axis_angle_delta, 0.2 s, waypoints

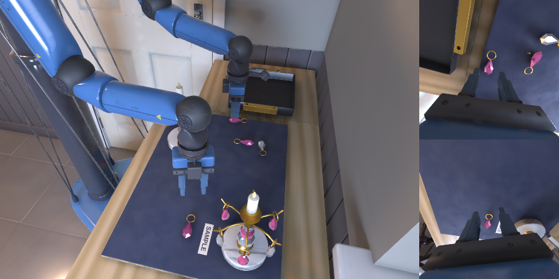R 502 -341 84, -2 -13 -99, 94 33 -6, 42. L 556 17 67, 0 0 -100, 12 -99 0, 42. Base. Camera 634 -731 668, -16 69 -71, 98 22 0

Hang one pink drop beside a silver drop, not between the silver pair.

right position: 0.2 -4.4 -0.5; rotation: -0.78 -0.21 -0.59 14.5
left position: 0.0 0.0 0.0
base: 0.0 0.0 0.0
